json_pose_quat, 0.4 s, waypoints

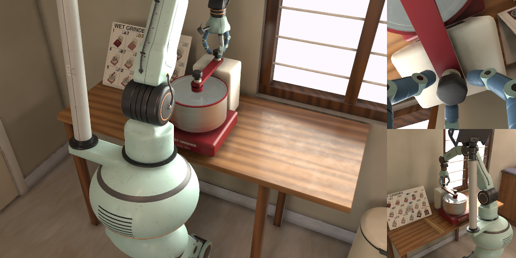R 515 21 282, 1 0 -100, 78 63 0, 43, tips 0 -30 146, 26 15 146, -26 15 146. Base. Camera -790 -527 979, 71 36 -61, 44 -90 -2
{"arm": {"position": [0.515, 0.021, 0.282], "rotation": [0.003, 0.433, 0.902, 0.000], "gripper": 0.043, "thumb": [0.000, -0.030, 0.146], "index": [0.026, 0.015, 0.146], "middle": [-0.026, 0.015, 0.146]}, "base": [0.000, 0.000, 0.000]}

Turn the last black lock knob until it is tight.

{"arm": {"position": [0.516, 0.021, 0.283], "rotation": [0.002, 0.004, 1.000, -0.001], "gripper": 0.022, "thumb": [0.000, -0.018, 0.146], "index": [0.017, 0.010, 0.146], "middle": [-0.016, 0.009, 0.146]}, "base": [0.000, -0.001, 0.000]}
